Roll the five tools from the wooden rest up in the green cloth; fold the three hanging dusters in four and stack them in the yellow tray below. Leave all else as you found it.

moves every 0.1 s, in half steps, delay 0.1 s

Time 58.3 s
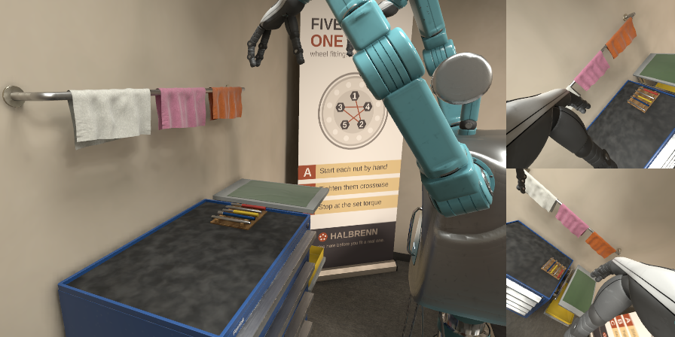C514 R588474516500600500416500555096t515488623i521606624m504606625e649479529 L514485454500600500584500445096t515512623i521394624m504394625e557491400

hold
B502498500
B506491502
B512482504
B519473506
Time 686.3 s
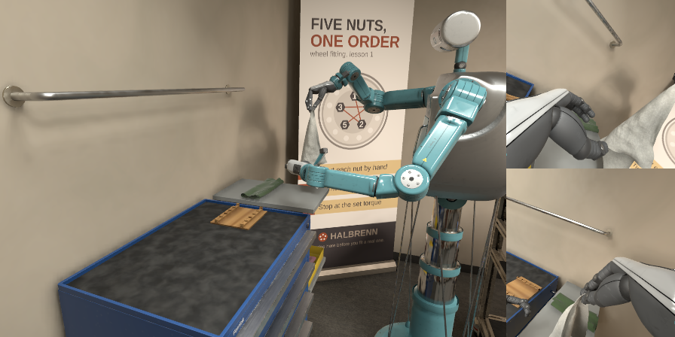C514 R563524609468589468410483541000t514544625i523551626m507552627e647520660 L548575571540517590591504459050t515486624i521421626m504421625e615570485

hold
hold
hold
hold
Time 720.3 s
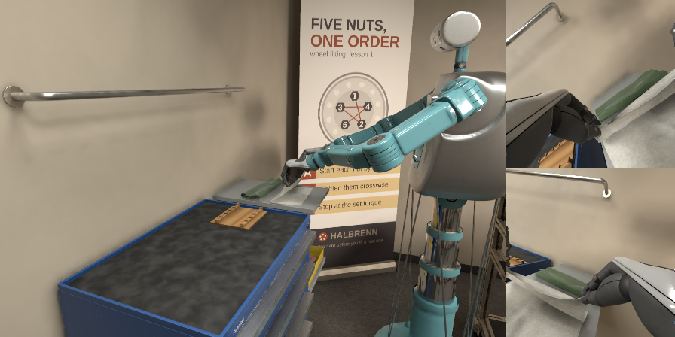C514 R559596630447578466417459538000t514544625i522549625m507552627e671554664 L536597577467591526583541463000t515460625i523448626m504456623e595549487

R518528492504500509500 L518526492505500511500
R516528493504500509500 L516526493504500509500
R514528492504500509500 L515528493504500509500
R514528492504500509500 L515528493504500509500e516520497
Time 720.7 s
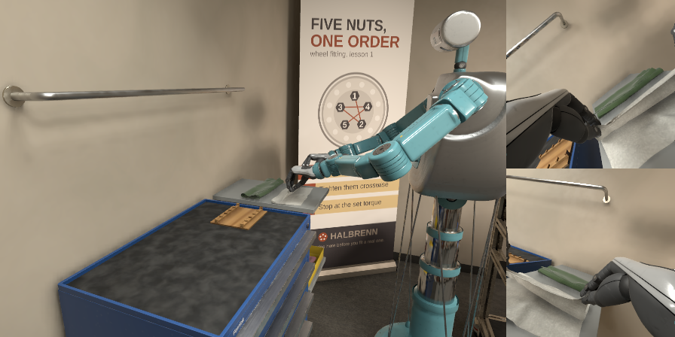C514 R563601628442575468420453536000t514544625i522549625m507552627e677563659 L539602576461587529580548464000t515460625i523448626m504456623e600555485

R513528494504500509500 L513528494504500509500
R512530497504500509500 L513528494503500507500
R511528495503500507500 L512526497503500507500
R509526496502500505500 L509522496503500507500
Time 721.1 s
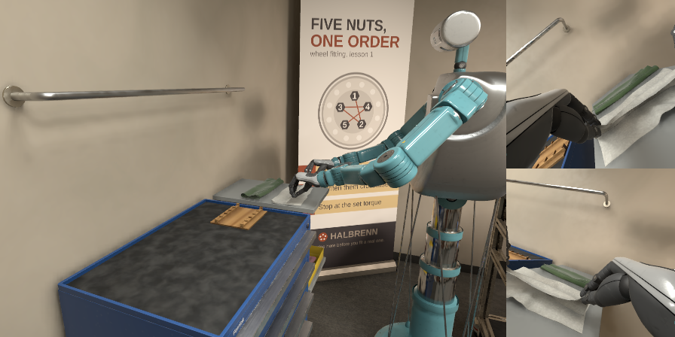C514 R565607627437572470423447534000t514544625i522549625m507552627e682571652 L542608575455584531577554465000t515460625i523448626m504456623e603559484

R506520495501500506500 L507518497
R505516498 L505516498502500504500
R505512498502500504500 L504510498
R504508500 L504508498
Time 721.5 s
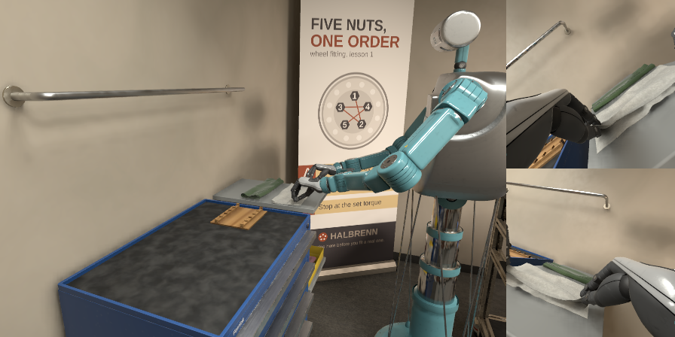C514 R566611626435570471425444534000t514544625i522549625m507552627e685575646 L543612574452582533575557466000t515460625i523448626m504456623e606561484

hold
hold
hold
hold
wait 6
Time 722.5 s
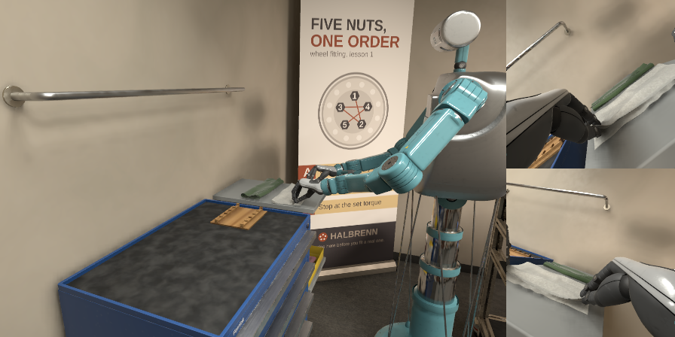C514 R567612626434570471425443534000t513545625i522547625m507553628e685576645 L544612574452582533575557466000t515460625i523448626m504456623e606562484

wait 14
L502500499
R502502499 L503500497501500502500
Rt505527488i497483492 L504502494m501504498
R502500499500502500500t504517493i498490495m498492494 L505500496t502480491i497514493m500498499
R502500499t503497499i500505500m497505499 Lt500498497i498499498m500489501
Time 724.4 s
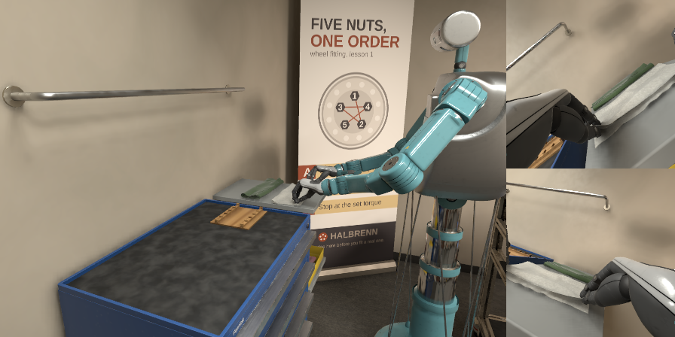C514 R567612626434570471425443534000t513545625i522548625m507553628e686576645 L544613573452581533574558467000t516460625i523448626m504456623e606562484

R503500501t502484500i501515501m498509497 L502498499t500511500i499488500m500485502
R503498501t503484500i498518501m499511498 L501498497t500514500i500486500m500481503
Rt503483500i498517500m499510499 Lt500515501i500487499m500484502
R501498497t501493500i499507500m500505500 L502498499t500506500i500495499m500492500
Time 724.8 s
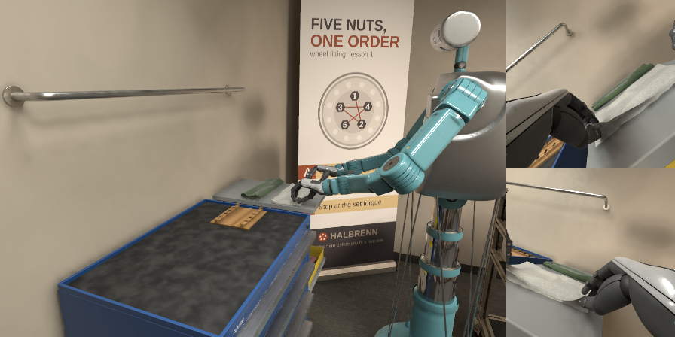C514 R568612626434570472425443534016t515532624i522562626m504563625e686576645 L545612573452581533574558467016t515469624i521436626m504439625e606562483

R502496499t500498500i500501500 L502498499m500498500
R502496499 L502498499i500502500m500501500
R504496498 L505496498
R510498498 L509496496t500497500i500499500
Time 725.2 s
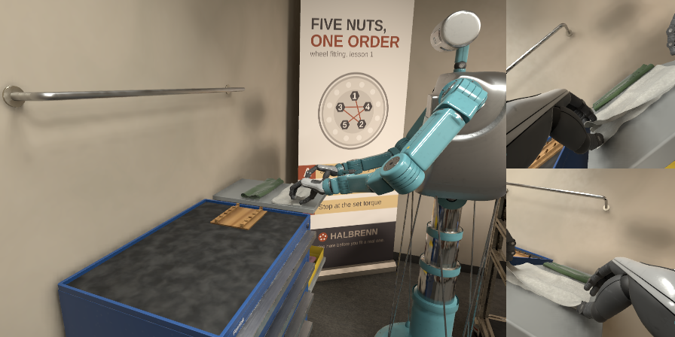C514 R568611626434570472425443534023t515528624i521566625m504566625e686576646 L545611573452581533574558467023t515472624i521434625m504434625e606562482

R515498495e511496515 L514496492t501492499i500501500
R519496494e514496516 L516496491t501491498i500502499m500501499
R520494495 L518496492t500502500i500500501m500501500
R524494494t500497500i500503500m500502500 L518494492497502499500t499504501i500498501m500500501
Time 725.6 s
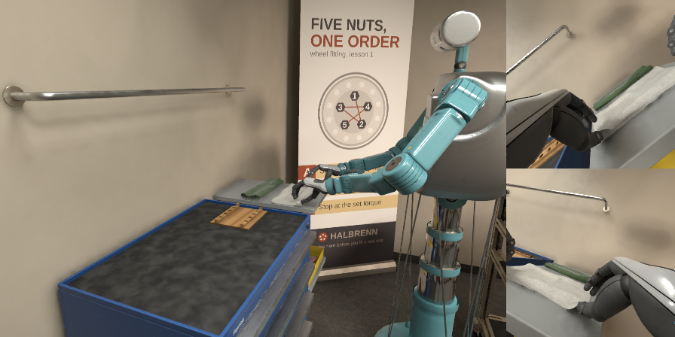C514 R571610625434570472425443534023t515528624i521565625m504566625e689575649 L548611571452581533574558467015t516465623i521436624m504435625e607561480

R525490497503500501500t500492500i500508500m500508500 L515488493496506495500t499510502i500493501m500495501
R529486500t500490500i500510500m500510500 L512480497495508494500t500515501i500487500m500487500
R532482503504502500500t500492500i500508500 L510474502493512490500t500519500i500484500m500486500
R536478506505502502500 L507470506491516489500t500516500i500487500m500486500e471458485
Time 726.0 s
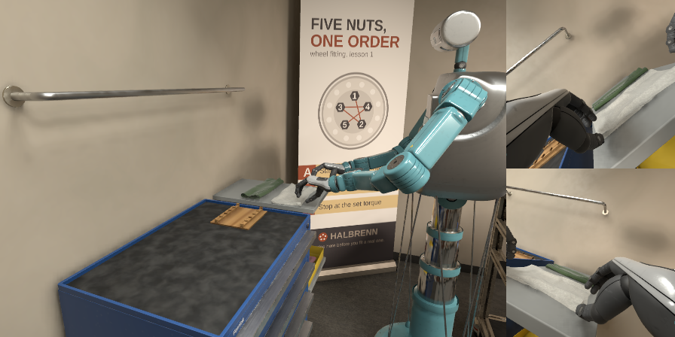C514 R577608624434570473426442534039t515520624i521574626m504574625e695574652 L551608570456584532575554462036t515478625i521426626m504427625e606557476

R536476508505502502500 L506468504490518487500m500491500
R535476509505504502500 L506468504490516487500
R534476507505504502500 L506470504490516487500
R531478506503502503500 L504472505491516489500
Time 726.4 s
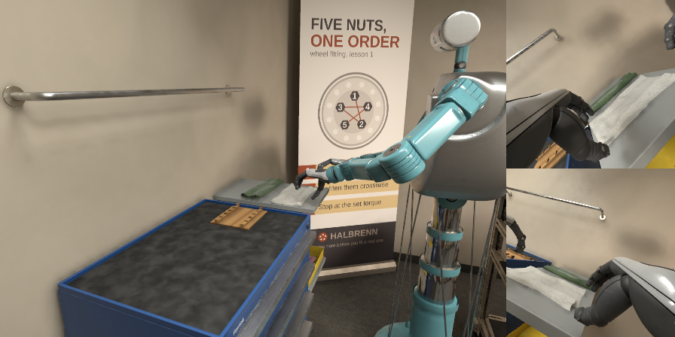C514 R584603626432570478427440533044t515518624i521576626m504576625e702573657 L553601571467589531574544449059t515490625i521416626m504416625e600548474

R524486505503500501500 L504480505494512492500
R514490502 L503486501496506495500
L500494500498504496500
R503500501500502500500
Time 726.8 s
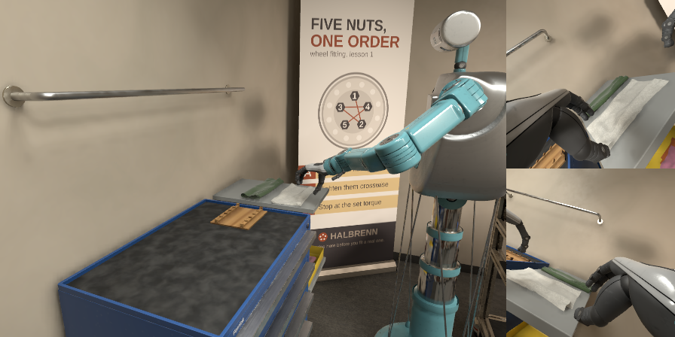C514 R589600627431570479428439532044t515518624i521576626m504576625e705572659 L554597571474592529572538442060t515491625i521416626m504415625e597543473

R500500500 L500500500
hold
Lt500503500i500497500m500498500
R503502501501500502500 L497500503497502499500t500508500i500491500m500492500
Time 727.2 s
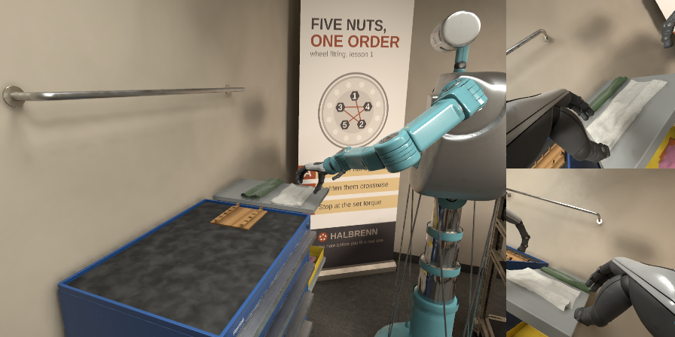C514 R589600627431570480428439533044t515518624i521576626m504576625e705572658 L554597571475592529572538441060t515491625i521416626m504415625e597543473

R504502500 L495500509497504499500t500514500i500486500m500487500
R507504501501500502500 L494502516495506498500t500513500i500488500m500488500
R512504501502500504500 L493504523492510497500m500492500
R516508502502500504500 L488502532489516494500
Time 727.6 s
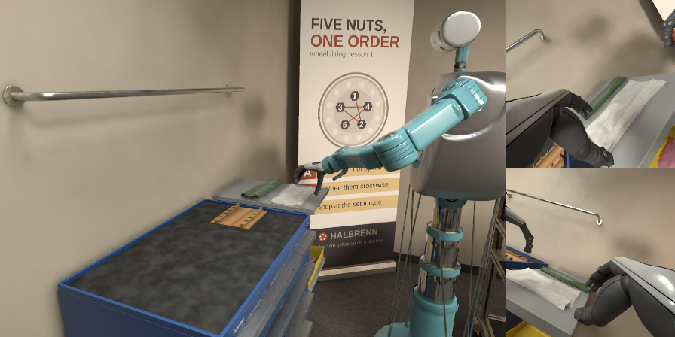C514 R590600627430569480429437533044t515518624i521576626m504576625e707573657 L553598574477594527570535438088t515505625i521402626m504403626e595542477

R520510500502498505500e521504493 L488504536488518492500
R521510502502498505500e525506491 L485502540486520493500
R523510503502500505500e528508485 L484504542486522493500
R522510501502500505500 L485504544485522491500
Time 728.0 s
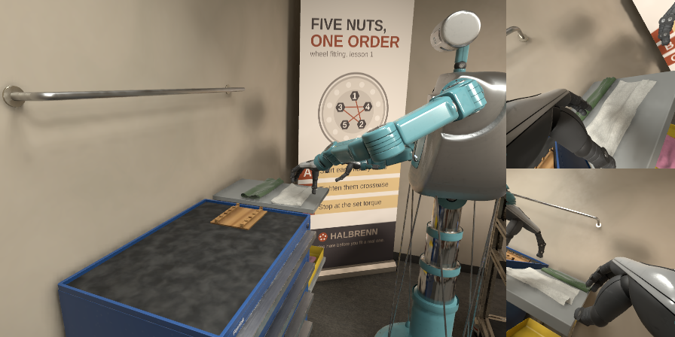C514 R594602627428567481431434531044t515518624i521576626m504576625e713574655 L551599581485597521562525426091t515506625i521401626m504401626e588535487

R522510501502500505500 L485504544485522491500
R520510500502500505500 L486504542486520493500e476450572
R515508500 L487506539487518495500
R513506499501500502500 L488510536489516494500
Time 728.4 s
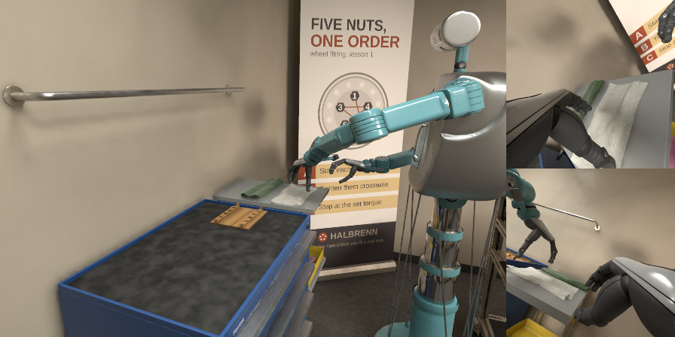C514 R599604627425564482434431530044t515518624i521576626m504576625e718576651 L548600590493599512550514415091t515506625i521401626m504401626e583525502

R509504500501500502500 L489514534489514494500
R505502502 L490516531491512495500
R503502501501500502500 L492518530492510497500
L493520529494508496500
